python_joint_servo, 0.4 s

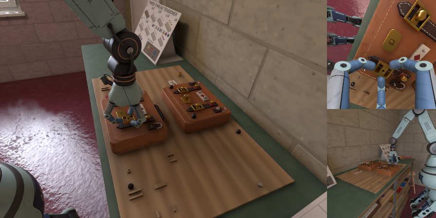R joints 5 14 125 4 34 10, 363 -29 86, -2 3 -100, 95 -32 -2, 34, tips 0 -23 132, 24 14 132, -22 12 132. Torso joints 279. Base. Camera 146 -437 503, 52 58 -63, 76 -65 3
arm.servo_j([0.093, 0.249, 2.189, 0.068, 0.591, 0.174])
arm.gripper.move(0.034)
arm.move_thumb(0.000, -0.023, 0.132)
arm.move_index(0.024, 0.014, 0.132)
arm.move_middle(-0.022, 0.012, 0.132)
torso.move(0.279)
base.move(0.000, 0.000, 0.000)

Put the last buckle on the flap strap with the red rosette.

arm.servo_j([0.093, 0.264, 2.193, 0.071, 0.570, 0.171])
arm.gripper.move(0.018)
arm.move_thumb(0.000, -0.022, 0.132)
arm.move_index(0.015, 0.012, 0.129)
arm.move_middle(-0.012, 0.011, 0.127)
